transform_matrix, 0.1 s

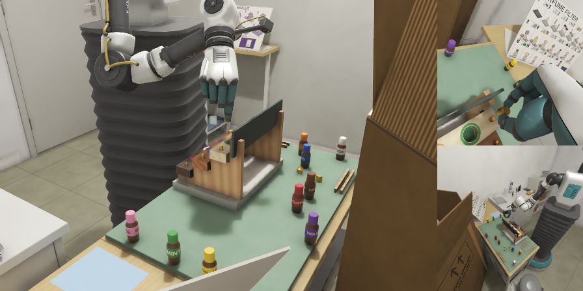R 370 -419 229, 0 0 -100, 31 -95 0, 4, tips 15 33 124, 16 59 126, 7 45 63, -10 42 56, -22 42 51. Base. Camera 577 -1140 513, -27 86 -43, 95 30 0
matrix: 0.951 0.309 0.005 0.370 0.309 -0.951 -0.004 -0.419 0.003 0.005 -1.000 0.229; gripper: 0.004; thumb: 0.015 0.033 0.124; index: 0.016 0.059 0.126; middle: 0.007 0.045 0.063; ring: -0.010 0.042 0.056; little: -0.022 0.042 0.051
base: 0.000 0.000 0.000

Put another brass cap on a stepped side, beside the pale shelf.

matrix: 0.970 0.242 -0.003 0.357 0.242 -0.970 -0.005 -0.429 -0.004 0.004 -1.000 0.198; gripper: 0.000; thumb: 0.016 0.045 0.121; index: 0.018 0.048 0.122
